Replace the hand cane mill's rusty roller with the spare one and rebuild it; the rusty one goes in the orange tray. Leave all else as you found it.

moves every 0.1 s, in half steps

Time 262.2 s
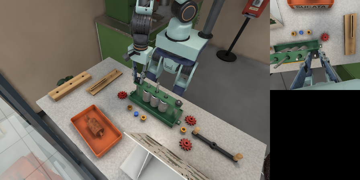C548 R509631387500600500415500553028e525493441

R500500500500572500500
R500500500500606500500
R501500499499616499500
R501500499499614499500
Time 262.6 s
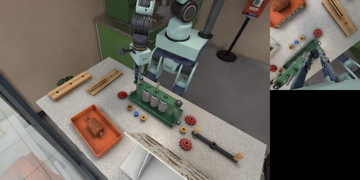C548 R508631387500600500469500595028e530491437

R503500497499614499500
R503500497499616501500
R502500496499618501500
R503500494497616500500
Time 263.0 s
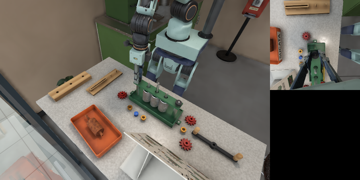C548 R508631387500600501544499590028e535490433

R502500493497614500500
R502500493497614500500
R502500493497614500500
R500500492497614500500
